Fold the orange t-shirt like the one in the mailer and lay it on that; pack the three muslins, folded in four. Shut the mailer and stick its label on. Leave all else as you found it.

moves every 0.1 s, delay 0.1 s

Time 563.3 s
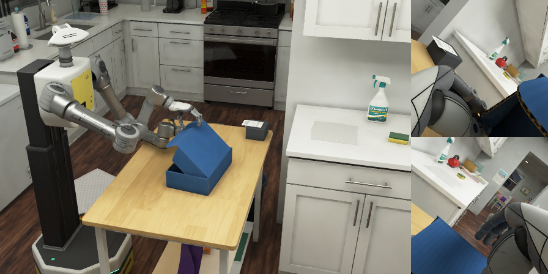C527 R481755779535593493592465483066t512509633i525591636m506591635r488592631e411737705 L499783799570515431430500429000t517461635i525445635m507445634r488450630e381795869

R504511497500500497500t500499500 Lt501483495
R506511496500500497500t500500501 Lt501483495
R506510496499500497500 Lt501483495
R507509496499500497500 Lt501483494
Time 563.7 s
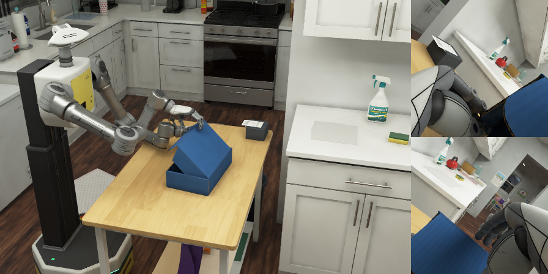C527 R484759778538592493591462483066t512509634i525591636m506591635r488592631e410739704 L499783799570515431430500429000t517461635i525445635m507445634r488450630e381795869

R507508495500500496500t500501500 Lt501483494
R506506495t500502500 Lt501483494
R505504496500500497500 Lt501484494i498508496
R504503497t500503500 Lt501484494
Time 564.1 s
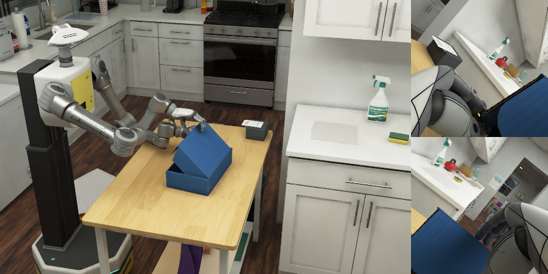C527 R487761777541591493590459483067t512508634i525591636m506591635r488592631e409740704 L499783799570515431430500429000t517461634i525444635m507444635r488450630e381795869

Lt501484494
Rt501504500 Lt501484495
Lt501484495i499508497
Rt501505500 Lt501484495
R501501498500500500500 Lt501484495
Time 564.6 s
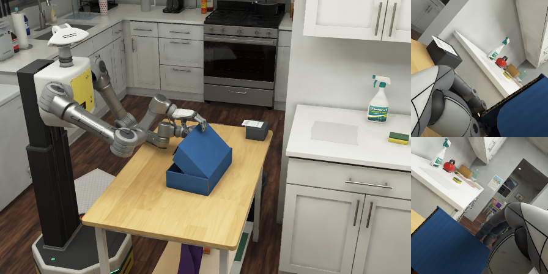C527 R487762776541591492589458483066t512509634i525591636m506591635r488592631e409740704 L499783799570516431430500429000t517461634i525444635m507444634r488451630e381795869

R502501498500500502500 Lt501484495
R503501498501501505500t501504501 Lt501484495
R505502497502502508500e504493503 Lt501484495
R506503497502502509500 Lt501484495
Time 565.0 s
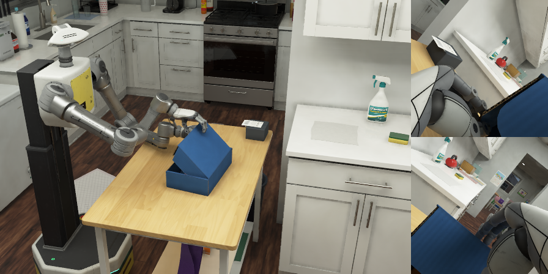C527 R488762776532595494593467481065t512509634i525591636m506591635r488592631e410739705 L499783799570516431430500429000t517461634i525444635m507444634r488451630e381795869

R506504496502502510500t501505500 Lt501484494
R504503497502501509500 Lt501484494
R503502497501501507500 Lt501484495
R502501498t501505500 Lt501484495
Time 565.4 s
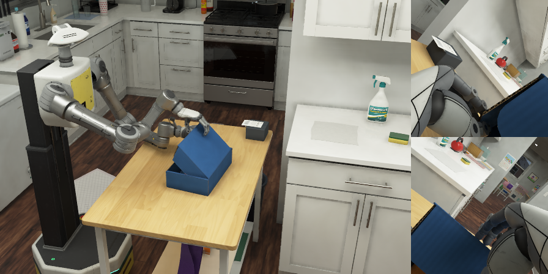C527 R489764775521598495595479479065t512510634i525591636m506591635r488592631e411736706 L499783799570515431430500429000t517461634i525444635m507444634r488451630e381795869

R502500498500501501500 Lt501484495
Rt501506500 Lt501484495
Lt501484495
Lt501484494
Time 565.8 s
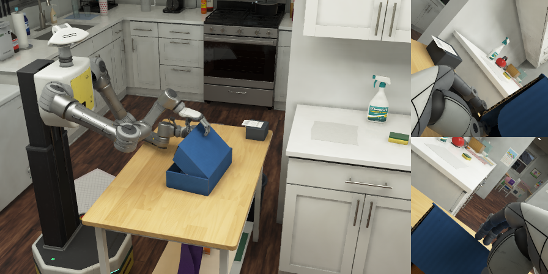C527 R490764775519598495595480478066t512509634i525591636m506591635r488592631e412736707 L499783799570515431430500429000t517460634i525444635m507444635r488451630e381795869

Rt501507500 Lt501492497i499504498m499504498
L497499499t500501500i500501500m500501500e497502495
L497498497i500499500m500499500r500499500e495504491
Rt501507500 L497498497e495504490
L497498497t500501500i500500499m500499499r500498500e497502492
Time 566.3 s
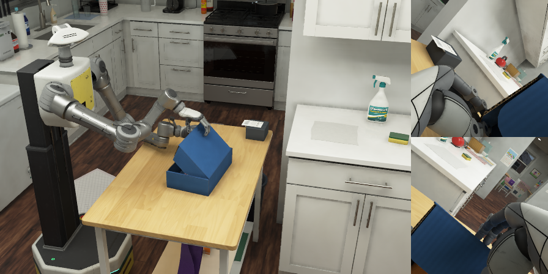C527 R490764775519598495595480478063t512511634i525591636m506591635r488592631e412736707 L499782799570516430429500429004t516462634i525441636m507442635r488450630e379796866

Li500500499r500498500e499501495
Lt499504500i500496500m500495500r500494500
R499501500 Lt499507500i499489500m500489501r500488501
Lt498510500i499485500m500488500r500485501
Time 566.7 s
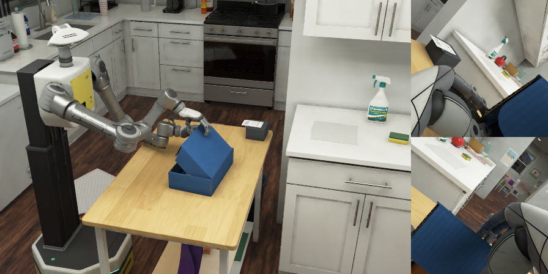C527 R490764775520598495595480478064t512512634i525593636m506591635r488592631e412736707 L498782798570516430429500430014t516466634i525436635m507437635r488443630e379796865

Rt501504500i500498500 Lt498511500i499486500m500486500r500483501
Ri500497500 Lt499507500i500492500r500489500
Rt501503500 Li500498500r500491500
Lt500500499m500499500
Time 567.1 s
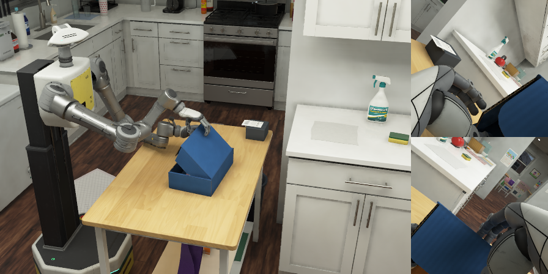C527 R490764775520598495595480478064t512512634i525592636m506591635r488592631e412736707 L498782798570516430429500430037t514476634i525423635m507423635r488426631e379796865

hold
Rt500503500i500497499 Lt500499500
Ri500496499 L500499500
hold
Rt500502500i500497500
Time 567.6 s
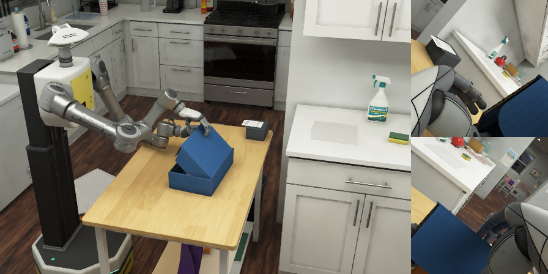C527 R490764775520598495595480478064t512512634i525591635m506591635r488592631e412736707 L499782798570516430429500430036t514475634i525424635m507423635r488423631e379796865

hold
Ri500497501
hold
L498499500
L493499501
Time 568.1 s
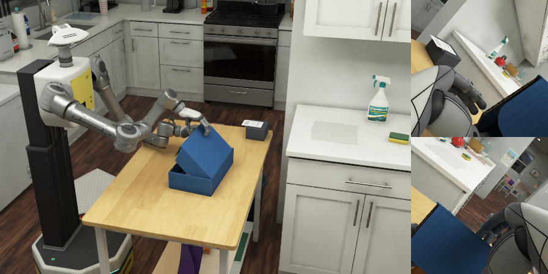C527 R490764775520598495595480478065t512511634i525591636m506591635r488592631e412736707 L499782798570516430429500430035t514475634i525424635m507423635r488423631e379796865

L486499503
L479498506
L475497508e482503511
Rt500503501 L475496509e483502513
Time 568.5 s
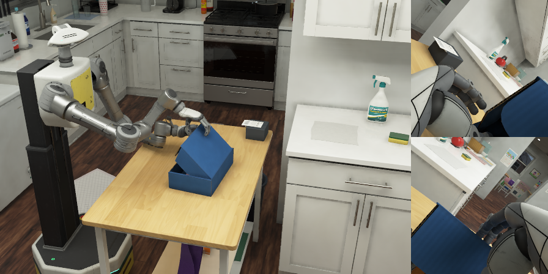C527 R490764775520598495595480478065t512510634i525591636m506591635r488592631e412736707 L492782800570516430429500429035t514475634i525424635m507423635r488423631e372798869

L477496510501501500500
L483494511503502499500
Rt500502500i500498500r500499500 L489492515506504498500
Rt500506500i500496500m500498500r500496500 L493491521509506498500
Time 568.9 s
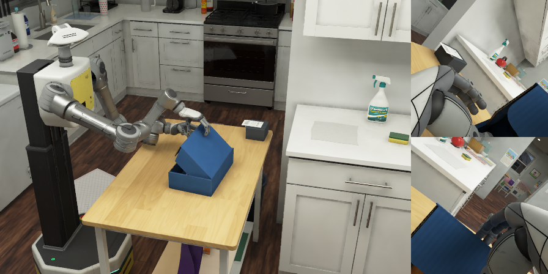C527 R490764775520598495595480478065t512510635i525591636m506591635r488592631e412736707 L484780805569518429428503431035t514475634i525424635m507423635r488423631e367797877

Rt500507500r500495500 L496489527511507498500e509483547
Ri500497500 L499487529511507498500e513478550
Rt500507500 L502487530512507498500e513474549
Rt500506500 L504488527512507497500e514472545
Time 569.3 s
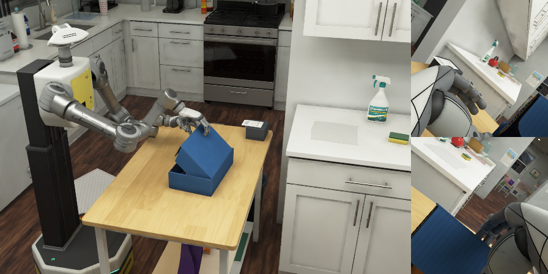C527 R490764775520598495595480478064t512510635i525590636m506590635r488587631e412736707 L483775818561529426421517441035t514475634i525424635m507423635r488423631e371789897

L505489523513507497500
Rt500507499m500499500r500499500 L508490520513508497500
Rt500507499 L512491518513508497500
Rt500506500i500496500 L515491517514508497500
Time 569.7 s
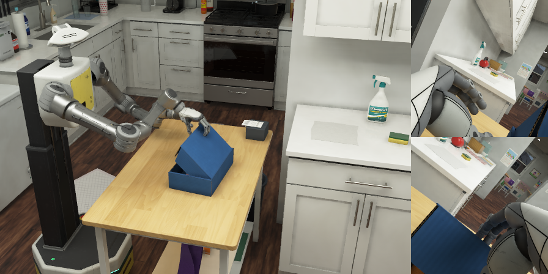C527 R490764775520598495595480478063t512510634i525590636m506589635r488586631e412736707 L485772826555539426417529453035t514475634i525424635m507423635r488423631e377776913

Rt500508500i500495500m500498500 L517491515514508498500
Rt500506500i500496500r500498500 L519492514513507498500
Rt500504500i500497500m500499500 L519493511512506498500
Rt500503500 L516494508509505498500e519473510
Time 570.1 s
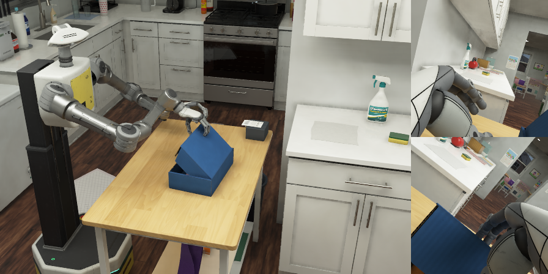C527 R490764775520598495595480478063t512510634i525590636m506589635r488585631e411736707 L493770833549551429413539469035t514475634i525424635m507423635r488423631e386762922

Rt500503500i500498500 L512495505507504499500
Rt500502500m500501500 L506497503504502499500
hold
Ri500499500 L499499499
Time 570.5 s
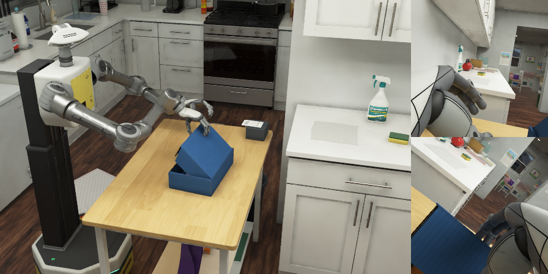C527 R490764775520598495595480478064t512509634i525590636m506589635r488584632e411736707 L498769835546556431413543477035t514475634i525424635m507423635r488423631e389756924

hold
Rm500499500
hold
hold
L499499498
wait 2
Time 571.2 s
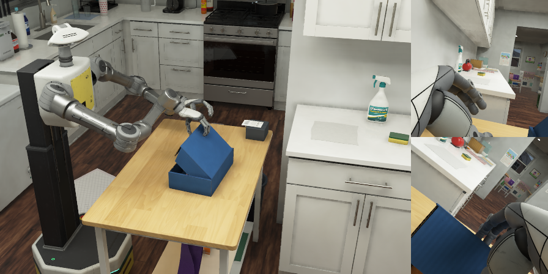C527 R490764775520598495595480478065t512509634i525590636m506589635r488584632e411736707 L498769835546556431413543476035t514475634i525424635m507423635r488423631e390756924

hold
R498502499500499499500t501508500i500496500m500499500
R496504500499499497500t501510500i500495500m500498500
R495507500498500495500t501509500
R494508501498500494500t500508500
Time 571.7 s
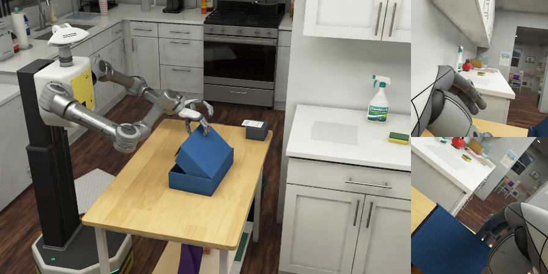C527 R489765775523597494595476478062t512511634i525590636m506589635r488584631e411738706 L498769835546556431413543476035t514475634i525424635m507423635r488423631e390756924

R493510501498500494500t500507499
R493511501498500494500t500507499
R493511501497500494500
R493512502497500493500
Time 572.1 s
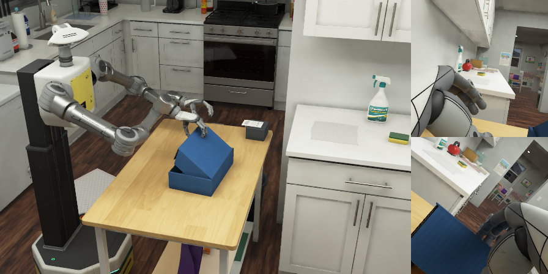C527 R487768776531595491592468479062t512511634i525590636m506589636r488584631e409742706 L498769835546556431413543476035t514475634i525424635m507423635r488423631e390756924

R493512501498500494500e497508500
R494511501498500494500e497507500
R496508500498500495500t500506500e498505501
R497506500499500497500
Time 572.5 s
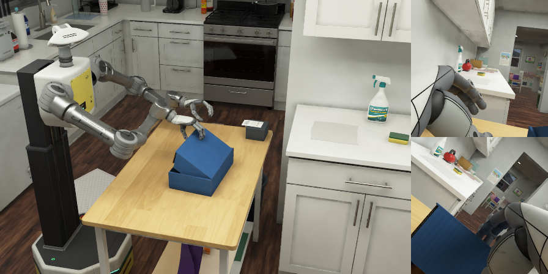C527 R485773777540591488589459480062t512511634i525590636m506589636r488584632e407745706 L498769835546556431413543476035t514475634i525424635m507423635r488423631e390756924

hold
R499502499t500506500
Rt500507500
Rt500507500
Rt500507500m500498499
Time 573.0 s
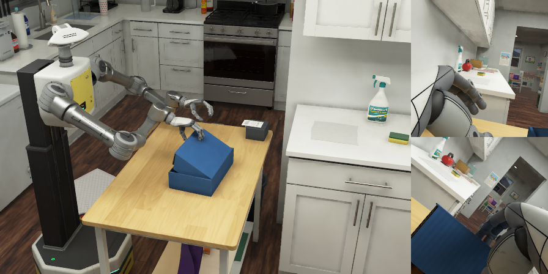C527 R485774777541590488588457480062t512511634i525590636m506589635r488584632e407745706 L498769835546556431413543476035t514475634i525424635m507423635r488423631e390756924

R499501499499500499500t500506500
R499502499499500497500t500506500
R499504499498500496500t500506500
R498505499498500495500t500507500m500499500
R498506499498500494500t500506500
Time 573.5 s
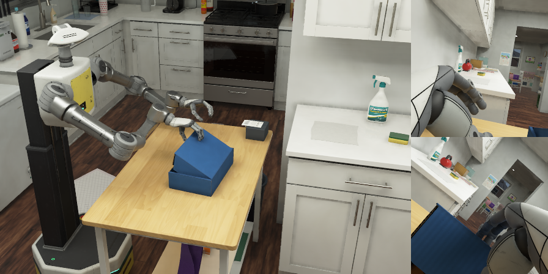C527 R484774777545588486586453481061t512512634i525589636m506588635r488584631e406747706 L498769835546556431413543476035t514475634i525424635m507423635r488423631e390756924

R498507499498500494500t499506499
R497509500498500494500t500507499i500494499m500497500
R497509500498500494500t499507500r500498500
R497510500497500494500t499506500
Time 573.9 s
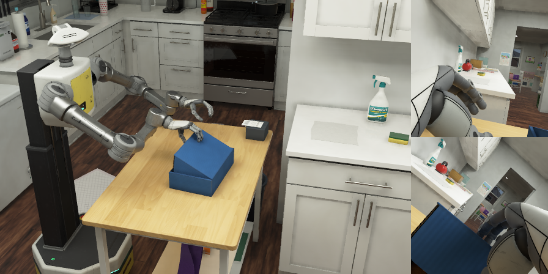C527 R484777777552584483582445483059t512513634i525589635m506587635r488584631e405750707 L498769835546556431413543476035t514475634i525424635m507423635r488423631e390756924

R496510500497500494500t499507500m500499500
R496509500498499495500t499507500
R497506500499499496500t499507500m500499500
R498504499t499507500
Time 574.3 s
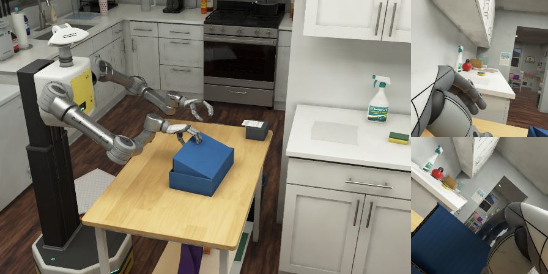C527 R483781778558579481578439485058t512513634i525588635m506587635r488583632e404752708 L498769835546556431413543476035t514475634i525424635m507423635r488423631e390756924

R499502499t499506500
Rt499506499m500498500
Rt499506499
Rt499505500i500497500m500499500
R500499499501500502500t500502500i500499500e503496500
R500499499501500504500t500500501i500501500m500501500r500501500
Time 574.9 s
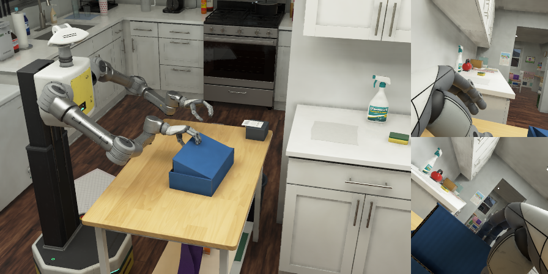C527 R483781778558579481578439485059t512512634i525588635m506587635r488583632e404752708 L498769835546556431413543476035t514475634i525424635m507423635r488423631e390756924

R500499499502500506500
R499499499503500507500t500501500i500501500m500501500r500502500
R498499499503500509500t500501500m500501500
R498499499503500509500i500501500m500501500r500502500
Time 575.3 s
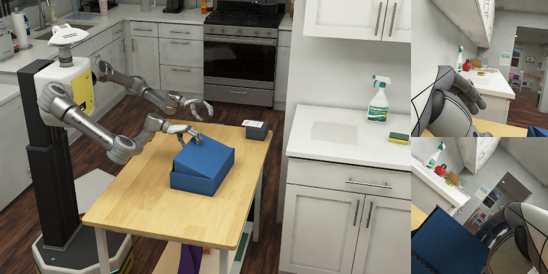C527 R482781778551584484582446483064t512510635i525591635m506589635r488585632e404751707 L498769835546556431413543476035t514475634i525424635m507423635r488423631e390756924

R499500500504500510500t500501500
R498501500504500510500t500501499i500499500r500506500
R498502500504500510500t500503499i499496500m500498500r500502500e502495500
R498503500504500510500t500500499i500499500m500499500r500504500
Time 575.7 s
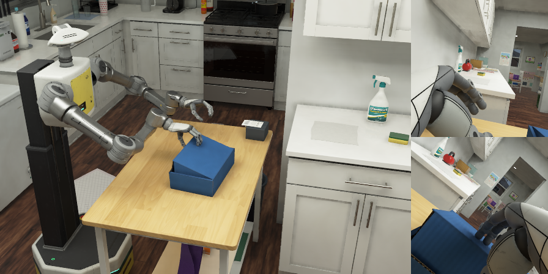C527 R481782778537592489590461480063t512512634i525591635m506591635r488589632e405750707 L498769835546556431413543476035t514475634i525424635m507423635r488423631e390756924

R498504500504500510500t500499500
R497506500504500510500
R498507500504500509500
R498508500503500509500
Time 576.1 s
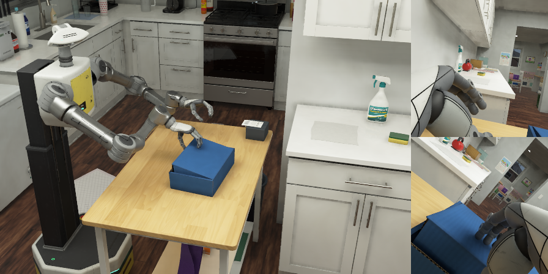C527 R481784778525596493594474478065t512511634i525591635m506592635r488591632e405750707 L498769835546556431413543476035t514475634i525424635m507423635r488423631e390756924

R499508499503500509500m500498500
R499509499503500509500m501497500
R499508499503500507500
R499506499503500505500m500496500e502498500
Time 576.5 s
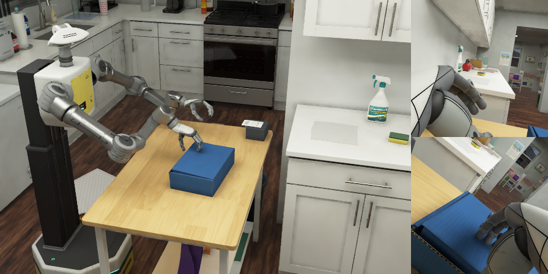C527 R480789779512599498597488477065t512511634i525591635m507592635r488591632e405750708 L498769835546556431413543476035t514475634i525424635m507423635r488423631e390756924

hold
hold
hold
R499501499499500497500
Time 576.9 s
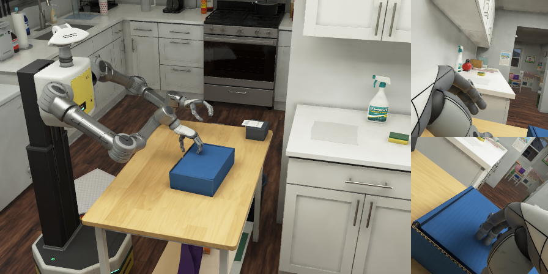C527 R480789779510600499597490477064t512511634i525591635m507590635r488591632e405749707 L498769835546556431413543476035t514475634i525424635m507423635r488423631e390756924

R498502499498500494500
R497503500497500493500m500499501
R498503500497500494500m500500501
R498502500499500496500
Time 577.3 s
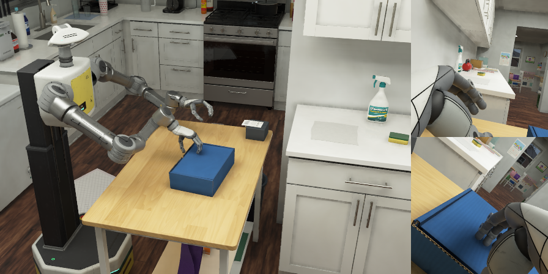C527 R480790779518598496596482478063t512511634i525591635m506589635r488591632e404751708 L498769835546556431413543476035t514475634i525424635m507423635r488423631e390756924

R499501499
Rm500501500
hold
Rt501508500m500502500
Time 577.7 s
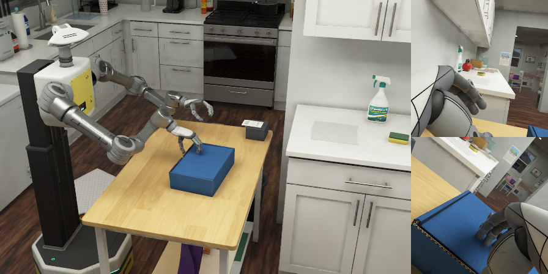C527 R480791779520598495595479478063t512511634i525591635m506589635r488591632e404752707 L498769835546556431413543476035t514475634i525424635m507423635r488423631e390756924

Rt501509500
hold
hold
Rt501504500
Rt501506500
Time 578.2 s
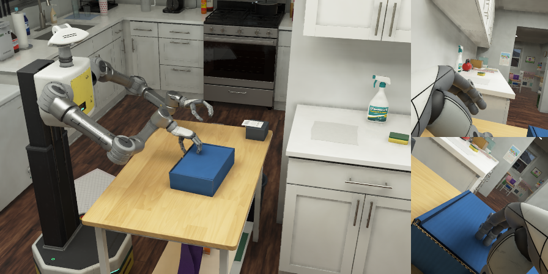C527 R480791779520598496595479478056t513518634i525591635m506590635r488591632e404752707 L498769835546556431413543476035t514475634i525424635m507423635r488423631e390756924

Rt501507500
Rt501507500
Rt501506499
Rt501504499
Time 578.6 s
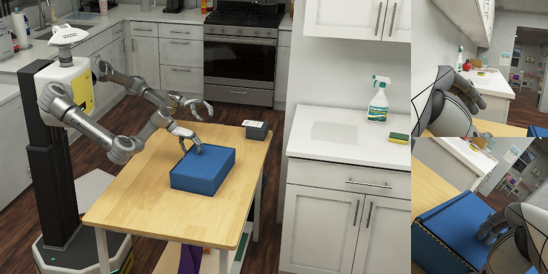C527 R480791779520598496595479478052t514523634i525591635m506591635r488591632e404752707 L498769835546556431413543476035t514475634i525424635m507423635r488423631e390756924

Rt500501499
Rt500498499
Rt499496499
hold
Rt500499501
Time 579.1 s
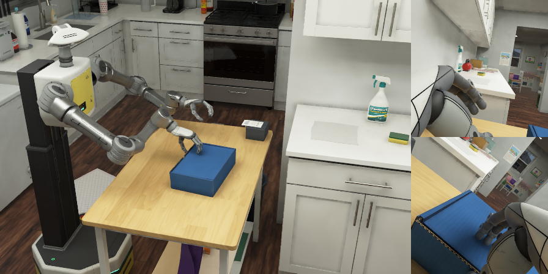C527 R480791779520598496595479478054t514520633i525591635m506591635r488591632e404752707 L498769835546556431413543476035t514475634i525424635m507423635r488423631e390756924

R498499499t500500501
hold
R498500499
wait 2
R498491499t499491500 L502498505503501500500
R497482499t498490500i500501500r500501500 L506498512506501499500
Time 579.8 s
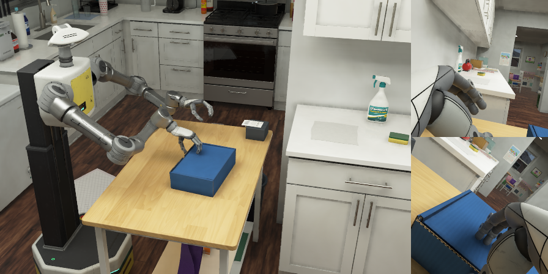C527 R480791779520598496595479478055t514520634i525591635m506591635r488591632e404752707 L498769835546556431413543477035t514475634i525424635m507423635r488423631e390755925

R497475499500498500500m500501500 L510498517509502498500
R497474498499496500500m500501500e506485493 L512498520511502498500
R498473489499492500500e502481482 L515497522512502498500
R497475479500489501500e496480469 L515498521513502498500
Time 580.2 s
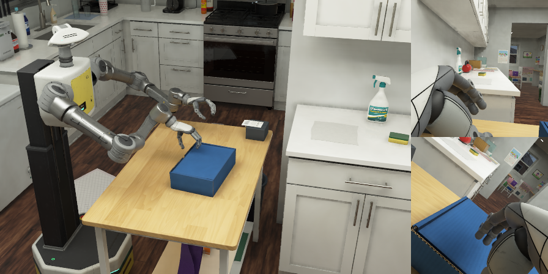C527 R479781778520598496596479482065t512510634i525592635m506592635r488592632e405746703 L503769843546564439413548485035t514475634i525424635m507423635r488423631e393746929

R496477468501487502500 L515498519513502497500
R496479459500486502500 L515498519513502497500
R496482454500486501500 L515499518512502498500
R495486453500486501500 L516499518512502498500
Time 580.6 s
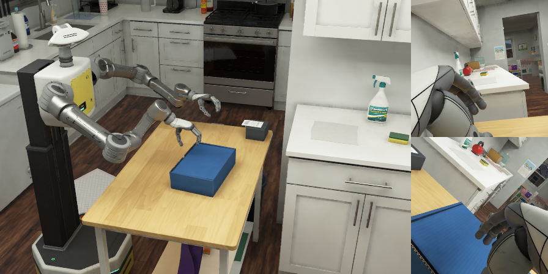C527 R478772764519598499598481501066t512510634i525592635m506592635r488592632e399738684 L510769852547573450415553498035t514475634i525424635m507423635r488423631e397737930

R496491455500486501500e472479456 L516500519512502498500
R498495457501486501500e473478462 L516500520512501498500
R499498459501486501500 L515502519511501498500
R500499459500486501500 L515502519509501498500
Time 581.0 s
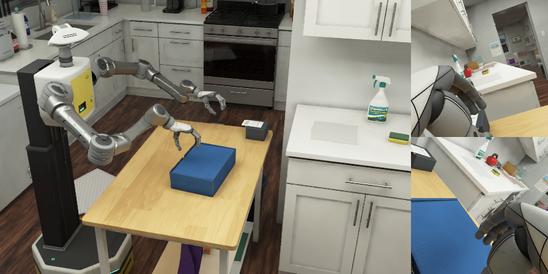C527 R477769744517598503595482524066t512510634i525592635m506592635r488592632e387729667 L518771862548580463417554510035t514475634i525424635m507423635r488423631e401731930

R501500460500486502500 L516503519509501498500
R503499459500486502500 L516504519509501499500
R504499459500486501500 L516504519509501498500
R505499459501486501500 L515505519509501498500
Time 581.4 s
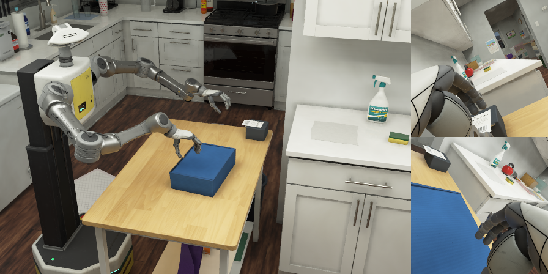C527 R478769729514599505590485541066t512510634i525592635m506592635r488592632e379719658 L525773869548583471418554518035t514475634i525424635m507423635r488423631e404730928

R505499461501487501500 L514506517509501498500
R505498464500489501500 L513505516508501499500
R504499471500491501500 L510504513506501499500
R503498479500493500500 L507503510505501499500
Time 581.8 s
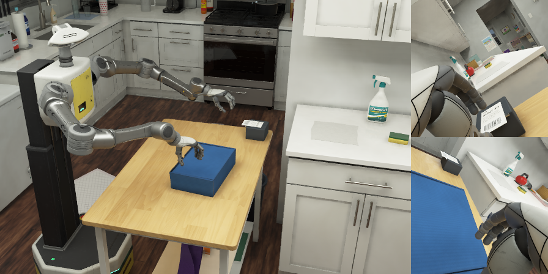C527 R481769714512599508581486557066t512510634i525592635m506592635r488592632e376710655 L531775877550584480420553526035t514475634i525424635m507423635r488423631e407730926

R501499489e504496502 L503501505
Re504496502
hold
hold
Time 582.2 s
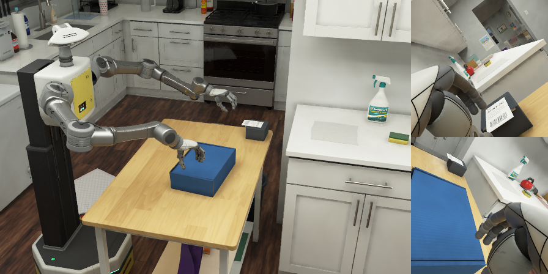C527 R482769710512599509578485561066t512510634i525592635m506592635r488592632e376708655 L533776879550585483420553528035t514475634i525424635m507423635r488423631e407731925

hold
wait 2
R498499499
hold
hold
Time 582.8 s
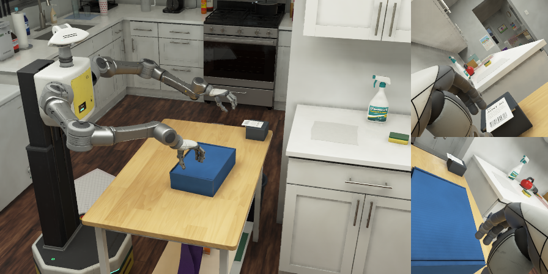C527 R481769710512599509578486560066t512510634i525592635m506592635r488592632e376708655 L533776879550585483420553528035t514475634i525424635m507423635r488423631e407731925

hold
L501503499500500498500
L503508499499500497500
L505515498498500496500
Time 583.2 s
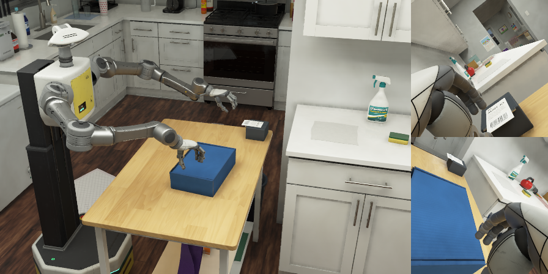C527 R481769710512599509578486560066t512510634i525592635m506592635r488592632e376708655 L534778879552584482421555528035t514475634i525424635m507423635r488423631e407735924

L508517498498499494500
L510520497498499493500
L512520497498499492500
L513519496497499492500
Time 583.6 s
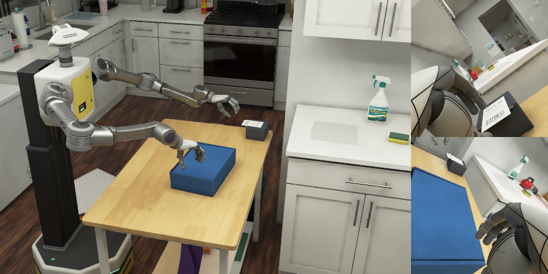C527 R481769710512599509578486560066t512510634i525592635m506592635r488592632e376708655 L539786878559578480426563526035t514475634i525424635m507423635r488423631e407754913

L513518496498499492500
L515515496498499493500
L517513495498499494500
L518511493498499495500
